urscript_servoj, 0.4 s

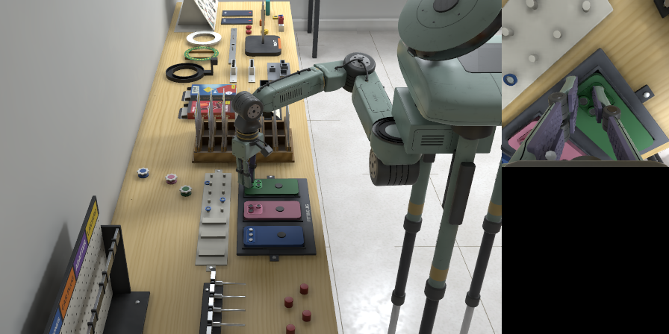R joints 87 106 -88 118 105 -84 71, 607 -190 44, 0 -1 -100, -64 -77 0, 19. Torso joints 618. Base. Camera 591 1365 1120, 0 -83 -55, -100 0 -1
servoj([1.5146, 1.8488, -1.5371, 2.0603, 1.8259, -1.4704, 1.2356])
rq_move(215)
set_torso([0.618])
set_base([0.000, 0.000, 0.0000])

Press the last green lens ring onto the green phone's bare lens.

servoj([1.4705, 1.8569, -1.5127, 1.9784, 1.8535, -1.5085, 1.2050])
rq_move(214)
